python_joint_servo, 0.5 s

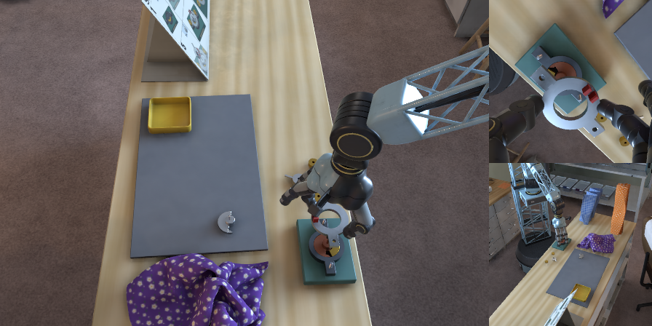R joints 22 35 27 105 -22 45 24, 709 -23 115, 0 -1 -100, 99 -14 0, 67, tips 0 -46 176, 30 95 176, 0 44 178, -30 97 175. Torso joints 480. Camera 583 498 952, 33 -51 -80, -83 -56 2
arm.servo_j([0.387, 0.610, 0.465, 1.827, -0.377, 0.790, 0.416])
arm.gripper.move(0.067)
arm.move_thumb(0.000, -0.046, 0.176)
arm.move_index(0.030, 0.095, 0.176)
arm.move_middle(0.000, 0.044, 0.178)
arm.move_ring(-0.030, 0.097, 0.175)
torso.move(0.480)

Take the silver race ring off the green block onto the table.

arm.servo_j([0.469, 0.799, 0.439, 1.563, -0.412, 0.869, 0.256])
arm.gripper.move(0.053)
arm.move_thumb(0.000, -0.031, 0.173)
arm.move_index(0.030, 0.094, 0.177)
arm.move_middle(0.000, 0.021, 0.173)
arm.move_ring(-0.030, 0.095, 0.176)
